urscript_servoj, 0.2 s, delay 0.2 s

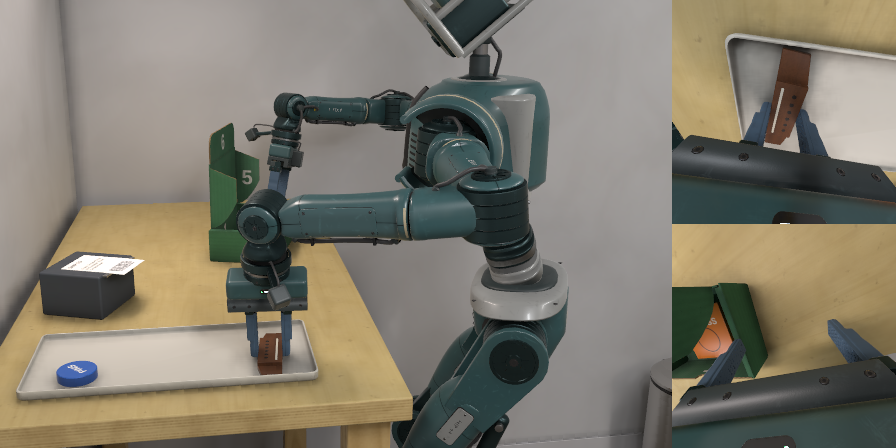R joints 80 45 -77 100 -94 84 -136, 496 -160 66, 11 21 -97, 19 -96 -19, 110. L joints 94 115 -100 114 -84 82 -72, 247 507 22, 5 -17 -98, 94 34 -1, 34. Torso joints 393. Base. Camera -158 1500 512, 28 -92 -27, -96 -29 0
servoj([1.4044, 0.7771, -1.3466, 1.7371, -1.6348, 1.4617, -2.3776]) # right
rq_move(0) # right
servoj([1.6334, 1.9997, -1.7464, 1.9816, -1.4662, 1.4301, -1.2595]) # left
rq_move(176) # left
set_torso([0.393])
set_base([0.000, 0.000, 0.0000])

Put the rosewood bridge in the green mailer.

servoj([1.4036, 0.7708, -1.3582, 1.7379, -1.6500, 1.4675, -2.3711]) # right
servoj([1.6339, 2.0017, -1.7059, 1.9873, -1.4515, 1.4676, -1.2513]) # left
rq_move(189) # left
set_base([0.000, 0.000, -0.0001])
